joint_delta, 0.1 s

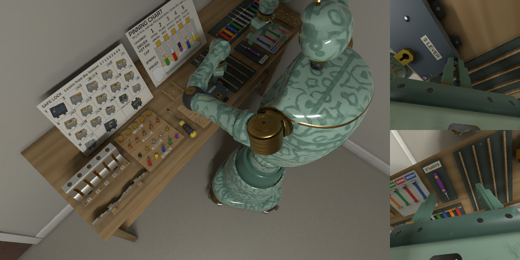R joints 119 69 -118 126 -116 97 -144, 370 -306 1048, 0 0 -100, 17 99 0, 83. L joints 73 1 -86 80 102 -109 -20, 426 -57 918, 0 1 -100, 72 -70 0, 8. Torso joints 377. Base. Camera 28 653 1950, 25 -37 -89, -78 -63 4

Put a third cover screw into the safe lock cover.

R501501500501500501500500 L476499531502489470203499
